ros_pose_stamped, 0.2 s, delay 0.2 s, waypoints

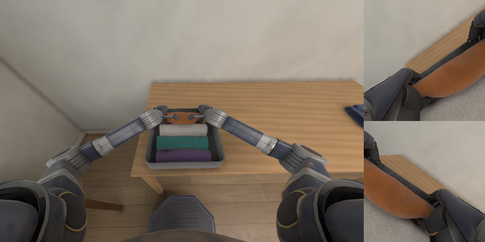R 571 -104 868, 20 10 -97, 98 5 21, 25, tips 15 28 125, 21 67 126, 4 68 126, -13 63 122, -28 64 109. L 566 90 869, 20 -9 -98, -98 2 -20, 20, tips 16 -30 125, 21 -65 126, 4 -65 126, -12 -59 122, -28 -61 109. Base. Head 0 52. Camera 109 0 1425, 62 0 -79, 0 -100 0
right_pose: {position: {x: 0.5705, y: -0.1044, z: 0.8685}, orientation: {x: 0.680, y: 0.724, z: 0.106, w: 0.038}}
right_gripper: {position: 0.0246}
right_thumb: {thumb_x: 0.0150, thumb_y: 0.0279, thumb_z: 0.1245}
right_index: {index_x: 0.0212, index_y: 0.0674, index_z: 0.1257}
right_middle: {middle_x: 0.0042, middle_y: 0.0677, middle_z: 0.1258}
right_ring: {ring_x: -0.0126, ring_y: 0.0626, ring_z: 0.1218}
right_little: {little_x: -0.0279, little_y: 0.0637, little_z: 0.1093}
left_pose: {position: {x: 0.5664, y: 0.0905, z: 0.8689}, orientation: {x: -0.692, y: 0.713, z: -0.103, w: 0.040}}
left_gripper: {position: 0.0197}
left_thumb: {thumb_x: 0.0158, thumb_y: -0.0302, thumb_z: 0.1247}
left_index: {index_x: 0.0209, index_y: -0.0651, index_z: 0.1255}
left_middle: {middle_x: 0.0045, middle_y: -0.0647, middle_z: 0.1257}
left_ring: {ring_x: -0.0124, ring_y: -0.0593, ring_z: 0.1219}
left_little: {little_x: -0.0276, little_y: -0.0610, little_z: 0.1094}
base: {forward: 0.0000, left: 0.0000, turn_left: 0.000}
head: {pan: -0.002, tilt: 0.902}

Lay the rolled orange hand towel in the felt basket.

right_pose: {position: {x: 0.5782, y: -0.1042, z: 0.8434}, orientation: {x: 0.681, y: 0.724, z: 0.106, w: 0.038}}
right_gripper: {position: 0.0225}
right_thumb: {thumb_x: 0.0154, thumb_y: 0.0294, thumb_z: 0.1239}
right_index: {index_x: 0.0211, index_y: 0.0664, index_z: 0.1248}
right_middle: {middle_x: 0.0042, middle_y: 0.0680, middle_z: 0.1259}
right_ring: {ring_x: -0.0126, ring_y: 0.0623, ring_z: 0.1214}
left_pose: {position: {x: 0.5747, y: 0.0905, z: 0.8435}, orientation: {x: -0.692, y: 0.713, z: -0.102, w: 0.038}}
left_gripper: {position: 0.0183}
left_thumb: {thumb_x: 0.0155, thumb_y: -0.0307, thumb_z: 0.1246}
left_index: {index_x: 0.0209, index_y: -0.0649, index_z: 0.1257}
left_middle: {middle_x: 0.0045, middle_y: -0.0643, middle_z: 0.1256}
left_ring: {ring_x: -0.0124, ring_y: -0.0592, ring_z: 0.1216}
left_little: {little_x: -0.0274, little_y: -0.0616, little_z: 0.1094}
base: {forward: 0.0001, left: 0.0006, turn_left: 0.000}
head: {pan: 0.000, tilt: 0.902}
